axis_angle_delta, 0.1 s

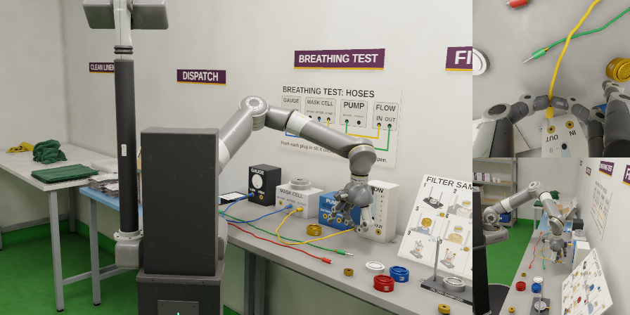R 263 -547 71, 9 0 -100, 88 48 8, 1, tips 0 -15 158, 30 101 174, 0 9 160, -30 95 176. Base. Camera -1254 -210 616, 98 5 -19, 6 -100 1

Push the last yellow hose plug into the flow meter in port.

position: 1.5 0.3 -0.5; rotation: 0.00 -0.05 1.00 9.0; gripper: 0.0; thumb: 0.0 0.7 -0.4; index: 0.0 -0.1 0.0; middle: 0.0 -1.2 -0.6; ring: 0.0 0.0 0.0
base: 0.0 0.0 0.0
